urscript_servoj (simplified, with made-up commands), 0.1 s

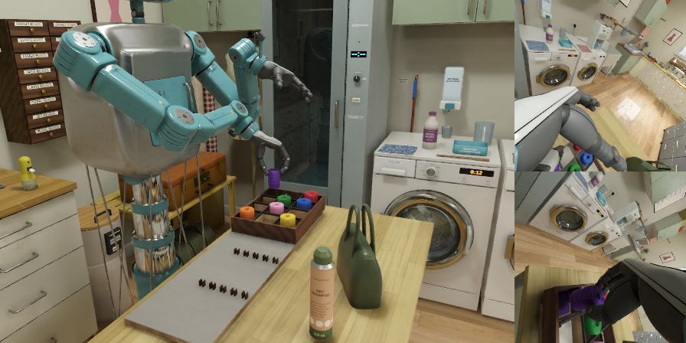R joints 54 -10 -90 82 8 -79 49, 394 162 135, 24 -20 -95, 76 65 6, 32, tips 15 23 124, 21 71 125, 4 70 125. L joints 32 22 -23 143 7 -110 124, 464 164 394, 67 -59 -45, -48 -81 35, 96, tips 15 12 123, 21 -106 124, 4 -106 125. Torso joints 410. Base. Camera 922 -1004 551, -43 85 -31, 90 44 -2
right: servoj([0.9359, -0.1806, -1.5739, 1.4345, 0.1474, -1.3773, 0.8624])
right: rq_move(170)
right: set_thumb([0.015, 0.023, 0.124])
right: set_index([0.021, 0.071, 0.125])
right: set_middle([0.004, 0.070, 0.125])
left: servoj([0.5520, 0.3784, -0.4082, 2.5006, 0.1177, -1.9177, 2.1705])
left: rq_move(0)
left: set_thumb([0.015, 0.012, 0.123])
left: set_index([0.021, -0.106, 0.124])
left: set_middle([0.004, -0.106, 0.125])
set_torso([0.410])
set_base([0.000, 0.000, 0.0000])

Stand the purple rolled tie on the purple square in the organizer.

right: servoj([0.9187, -0.1818, -1.5858, 1.4059, 0.1298, -1.3479, 0.8701])
right: rq_move(208)
right: set_thumb([0.016, 0.037, 0.121])
right: set_index([0.020, 0.062, 0.123])
right: set_middle([0.004, 0.066, 0.124])
set_base([0.000, 0.000, -0.0001])
